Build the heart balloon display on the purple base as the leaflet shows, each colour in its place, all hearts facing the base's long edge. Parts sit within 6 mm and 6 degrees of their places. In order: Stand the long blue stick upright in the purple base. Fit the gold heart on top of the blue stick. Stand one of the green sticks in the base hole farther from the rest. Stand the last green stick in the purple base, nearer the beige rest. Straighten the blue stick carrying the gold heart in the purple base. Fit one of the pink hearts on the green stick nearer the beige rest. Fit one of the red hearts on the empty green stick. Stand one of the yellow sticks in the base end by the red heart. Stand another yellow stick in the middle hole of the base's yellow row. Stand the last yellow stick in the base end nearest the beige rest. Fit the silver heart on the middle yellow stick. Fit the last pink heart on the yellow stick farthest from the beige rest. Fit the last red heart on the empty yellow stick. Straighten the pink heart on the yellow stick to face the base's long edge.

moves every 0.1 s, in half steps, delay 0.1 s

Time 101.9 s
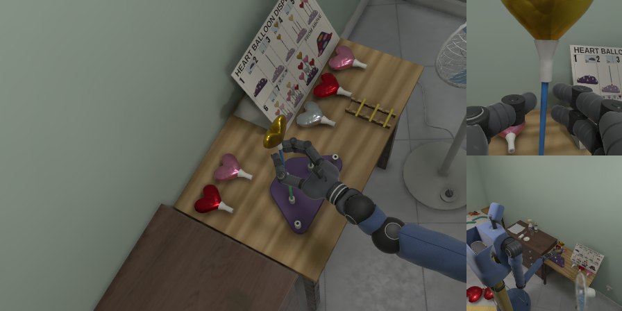C563 R484828411429509570570500571017t500479676i515519678m485519678e645825302

hold
Rt500503500i500496500m500497500
Rt500504500i500495500m500496500
Rt500504500i500494500m500496500
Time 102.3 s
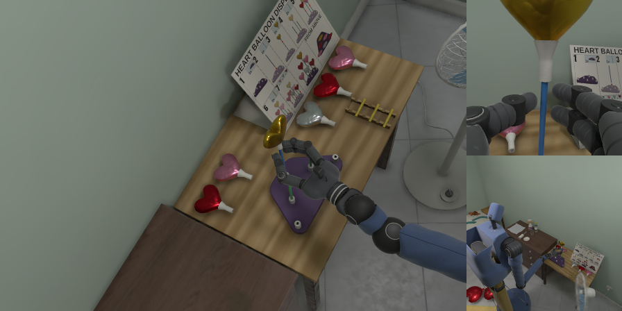C563 R484828411429509570570500571013t500482676i515517678m485518678e645825302

Rt500504500i500494500m500495500
Rt500504500i500494500m500495500
Rt500504500i500494499m500495500
Rt500499500i500499499m500495500
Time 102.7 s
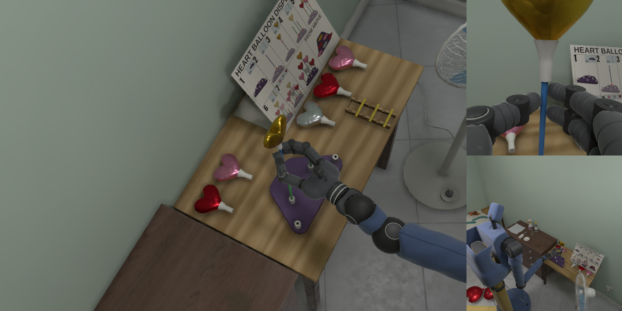C563 R484828411429509570570500571005t500485677i515512679m485513678e645825302

Rt500502499i500497499m500499499
Rt500505498i500496499m500498499
Rm500499499
hold
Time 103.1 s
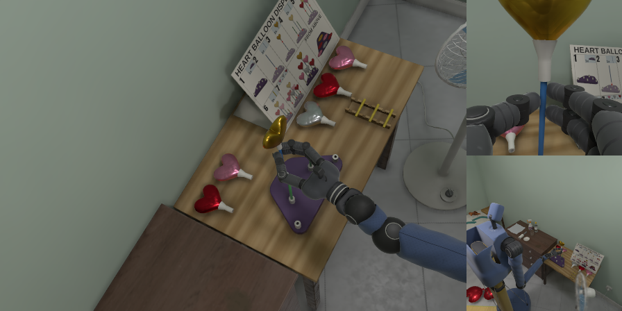C563 R484828411429509570570500571004t500485677i515511679m485512678e645825302

Ri500496498m500498499
hold
hold
R504498498501500503500
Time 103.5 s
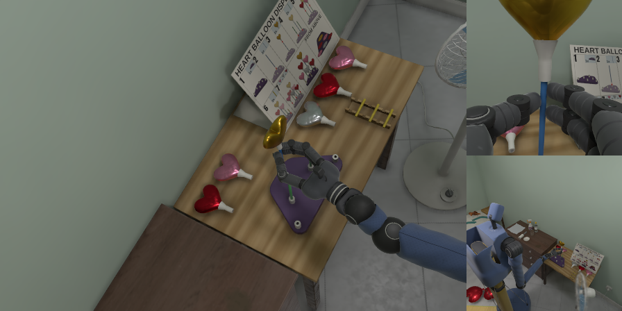C563 R484828411429509570570500571004t500485677i515511678m485512678e645825302

R506500497
R507500495501500503500
R507500495500500504500
R507500495501500505500
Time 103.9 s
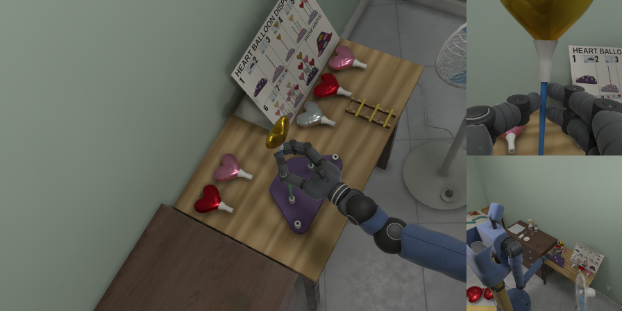C563 R485828411429507570570502571004t500485677i515511678m485512678e646825301

R506500497
R505498496501500503500e502500517
hold
R500498500500500500500
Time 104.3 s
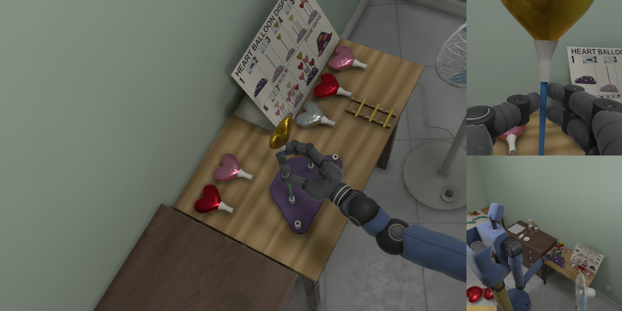C563 R486828411429506570570503571004t500485677i515511678m485512678e648825302

R497498501499500497500
R497498501
R497498501498500499500
R497498501497500498500
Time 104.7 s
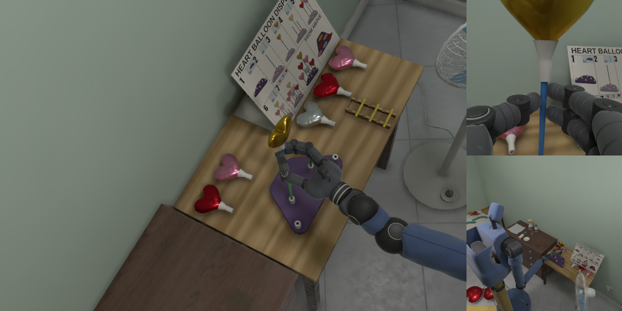C563 R486828411429507570570503571004t500485677i515511678m485512678e647825303

R497498501
R498498499
hold
hold
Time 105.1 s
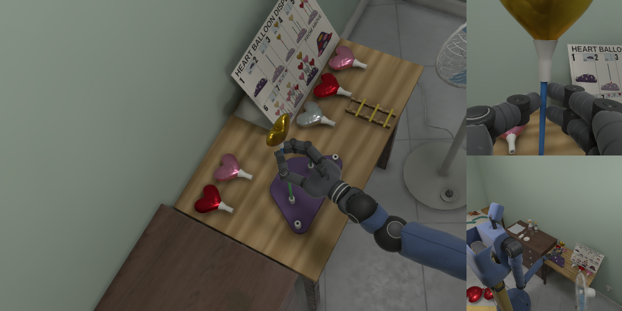C563 R485828412429509570570503571004t500485677i515511678m485512678e646825303

hold
hold
hold
Ri500497499
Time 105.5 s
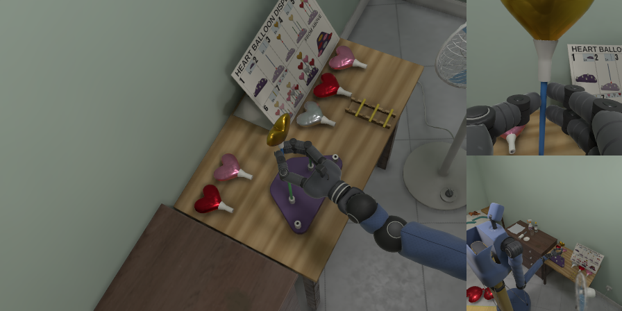C563 R485828412429509570570503571004t500485677i515511678m485512678e646825303

Rt500502500i500499500m500499500
Rt500499500i500501500m500501500
Rt500498500i500502500m500502500
Rt500497500i500503500m500503500
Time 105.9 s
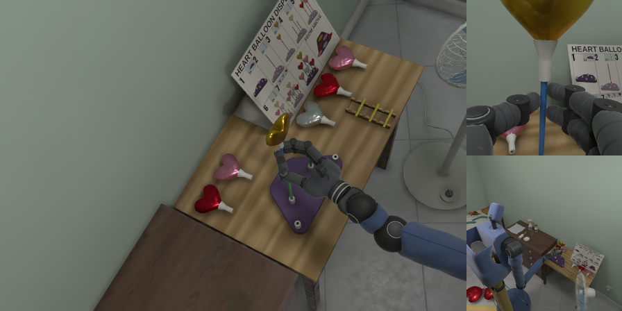C563 R485828412429509570570503571007t500484677i515512679m485513678e646825303

Rt500497500i500503500m500504500
Ri500505500m500503500
hold
hold
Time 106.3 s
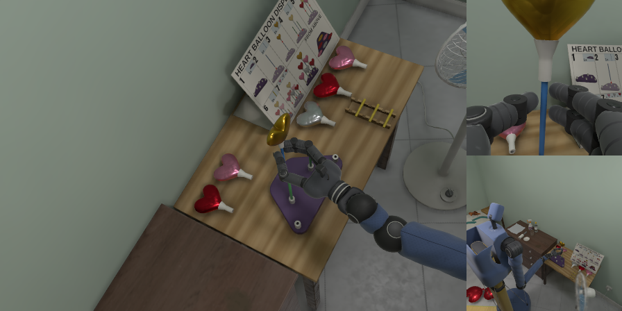C563 R485828412429509570570503571013t500481677i515517679m485517678e646825303

Ri500501500
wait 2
R505498491t500495500i500505500m500506500
R514496485t500493500i500507500m500508500
R521496475m500507500
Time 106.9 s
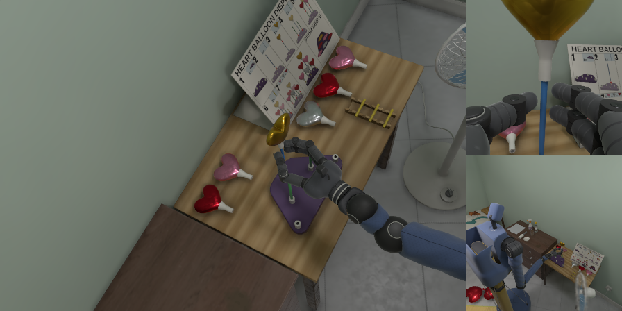C563 R486827411429509570570503571021t500477677i515521679m485521678e647825302

R527496470
R531494467
R530494469
R518496478
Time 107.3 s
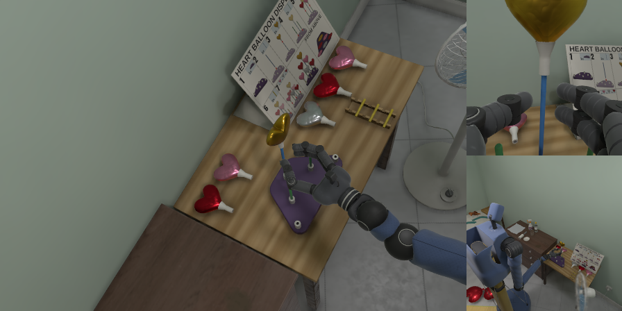C563 R492827405429509570570503571028t500474677i515524679m485525678e654825297

R506498490
hold
hold
R499490478494496490500
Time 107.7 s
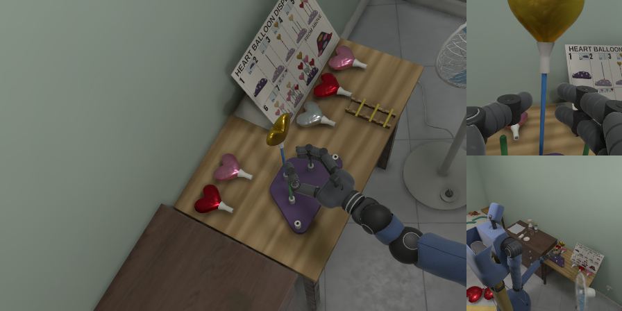C563 R493827404429509570570503571028t500474677i515525679m485525678e654825296

R492482458489492480500
R465478440488484477500e487502522
R434482434489478480500e471504541
R416486434488474481500
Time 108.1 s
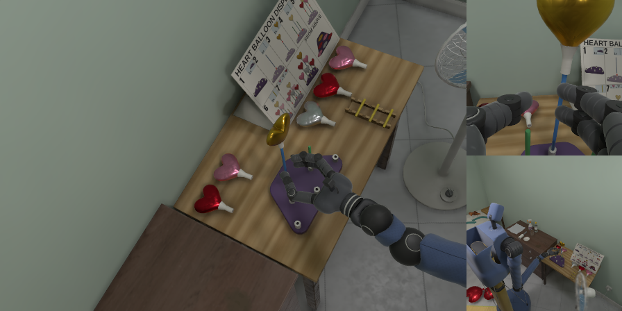C563 R486824393425524561563499578028t500474677i515525679m485525678e652825297

R411486438489474480500
R410488445489476475500
R410490452487480471500
R415494467487486467500e391492552
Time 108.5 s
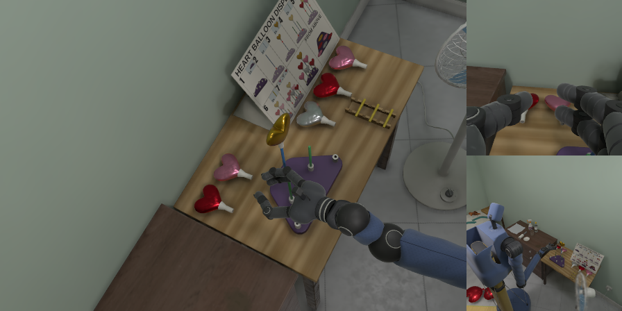C563 R467822382422541546549496587028t500474677i515525679m485525678e637825304

R423500478489490463500e384486559
R433504496490496462500e385480569
R443506506490500462500e386474579
R451508516492504463500
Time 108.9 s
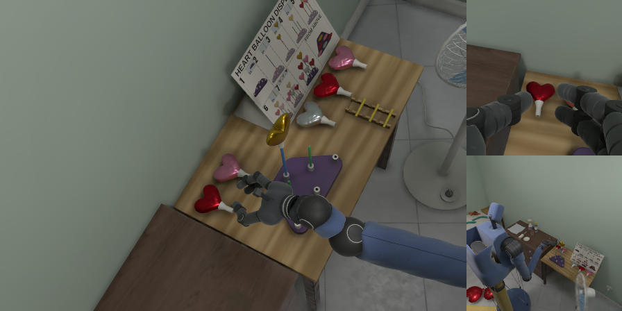C563 R453824380434563540545491589028t500474677i515525679m485525678e615822318

R460512521493508461500
R465516528493510461500
R470522536493510461500
R476532541490510462500
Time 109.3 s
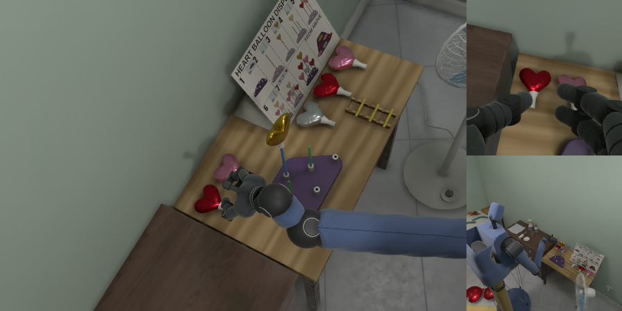C563 R446830386455580540547482587028t500474677i515525679m485525678e596811342

R482538547489512463500
R491550555488514465500
R499558562489516468500
R509568568487516471500
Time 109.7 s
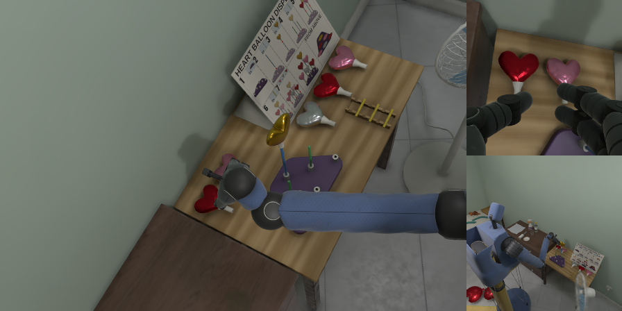C563 R444841398480591537550477583028t500474677i515525679m485525678e580801350

R515570569487516474500
R519570562487516474500
R517564554487512474500
R512554535486506476500
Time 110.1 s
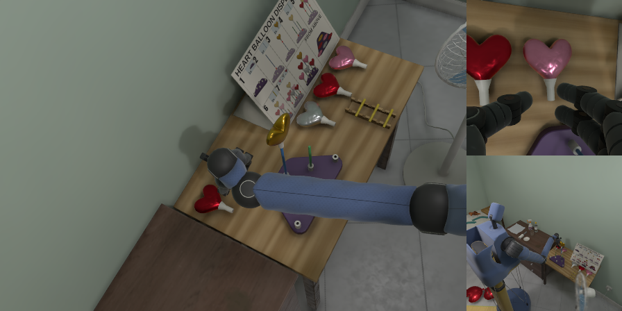C563 R447856412502596529554475580028t500474677i515525679m485525678e567793351

R509542519489502480500
R504522505
R504504500499500497500
hold
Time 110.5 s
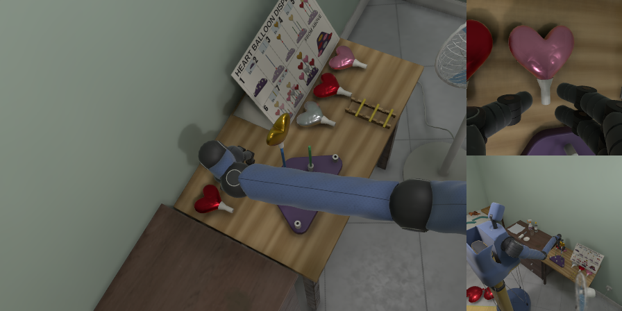C563 R449863414512597523552474581028t500474677i515525679m485525678e560788351

hold
hold
hold
R500496500
